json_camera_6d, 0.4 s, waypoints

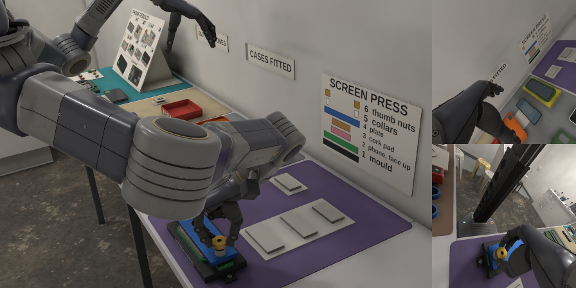R 7 178 858, 9 90 43, -96 -4 29, 21, tips 14 29 124, 23 65 125, 6 64 125, -10 40 60, -21 40 55. L -68 -261 1220, 9 90 43, -99 14 -8, 96, tips 15 12 123, 21 -106 124, 4 -106 125, -13 -107 122, -28 -104 102. Base. Camera 610, -9 -89 -44
{"right": {"position": [0.007, 0.178, 0.858], "rotation": [-0.275, 0.441, -0.854, -0.957, -0.043, 0.286], "gripper": 0.021, "thumb": [0.014, 0.029, 0.124], "index": [0.023, 0.065, 0.125], "middle": [0.006, 0.064, 0.125], "ring": [-0.010, 0.040, 0.060], "little": [-0.021, 0.040, 0.055]}, "left": {"position": [-0.068, -0.261, 1.220], "rotation": [0.136, 0.421, -0.897, -0.986, 0.141, -0.084], "gripper": 0.096, "thumb": [0.015, 0.012, 0.123], "index": [0.021, -0.106, 0.124], "middle": [0.004, -0.106, 0.125], "ring": [-0.013, -0.107, 0.122], "little": [-0.028, -0.104, 0.102]}, "base": [0.000, 0.000, 0.000]}

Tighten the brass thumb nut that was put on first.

{"right": {"position": [0.007, 0.178, 0.857], "rotation": [-0.913, 0.247, -0.324, -0.398, -0.374, 0.838], "gripper": 0.006, "thumb": [0.017, 0.041, 0.120], "index": [0.022, 0.059, 0.123], "middle": [0.006, 0.059, 0.123], "ring": [-0.010, 0.041, 0.057], "little": [-0.021, 0.040, 0.053]}, "left": {"position": [-0.068, -0.261, 1.220], "rotation": [0.137, 0.422, -0.896, -0.986, 0.142, -0.083], "gripper": 0.096, "thumb": [0.015, 0.012, 0.123], "index": [0.021, -0.106, 0.124], "middle": [0.004, -0.106, 0.125], "ring": [-0.013, -0.107, 0.122], "little": [-0.028, -0.104, 0.102]}, "base": [0.000, 0.000, 0.000]}
